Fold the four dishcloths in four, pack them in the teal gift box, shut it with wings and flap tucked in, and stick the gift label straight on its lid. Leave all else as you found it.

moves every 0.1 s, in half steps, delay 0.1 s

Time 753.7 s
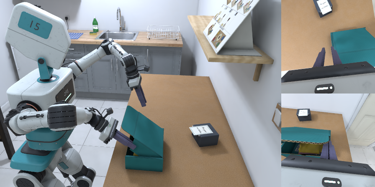C527 R500680466579561493488504401003e444599407 L512659529530595498491500400032e456596599

L536510433501500522506
L534514422502500520500
L530516417503498518506
L520520421502498515500
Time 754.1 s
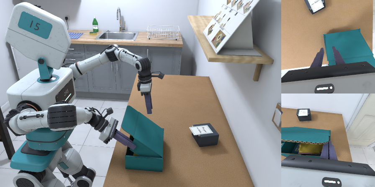C527 R500680466579561493488504401003e444599407 L519662514512599499491500400044e465600578

L513522428500500512503e510522400
L506528436499500509500
L501536442500500507503
L496540453501500506500
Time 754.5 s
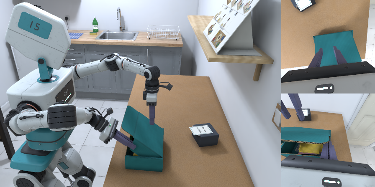C527 R500680466579561493488504401003e444599407 L521667498502600500491500400050e468606555

L497540463501500503500
L499534478
L501528491
L499520497
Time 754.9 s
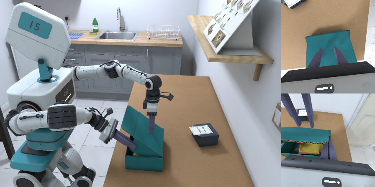C527 R500680466579561493488504401003e444599407 L520675492500600500491500400050e468612545

L498514499
L498506499
hold
hold
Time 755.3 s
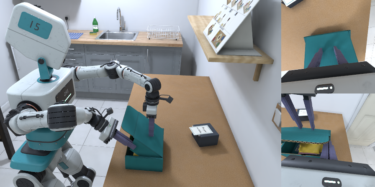C527 R500680466579561493488504401003e444599407 L520678491500600500491500400050e468613546

R500502500500500500514
hold
hold
hold
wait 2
